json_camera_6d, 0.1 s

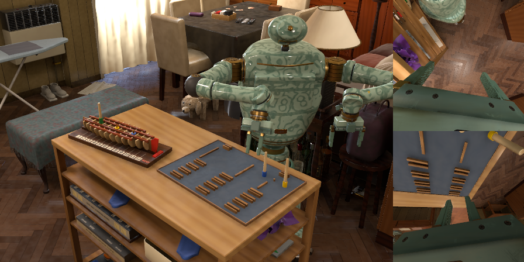R 215 77 1648, -15 99 1, 94 15 -30, 31. L 638 54 1865, 1 88 47, 100 -1 -1, 110. Base. Camera 1016, -1 -88 -47
{"right": {"position": [0.215, 0.077, 1.648], "rotation": [0.294, 0.035, 0.955, 0.943, 0.151, -0.295], "gripper": 0.031}, "left": {"position": [0.638, 0.054, 1.865], "rotation": [0.003, -0.466, 0.885, 1.000, -0.005, -0.007], "gripper": 0.110}, "base": [0.000, 0.000, 0.000]}

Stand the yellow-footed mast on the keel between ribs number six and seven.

{"right": {"position": [0.271, 0.078, 1.653], "rotation": [0.183, 0.021, 0.983, 0.979, 0.092, -0.184], "gripper": 0.031}, "left": {"position": [0.638, 0.054, 1.865], "rotation": [0.003, -0.466, 0.885, 1.000, -0.005, -0.006], "gripper": 0.110}, "base": [0.000, 0.000, 0.000]}
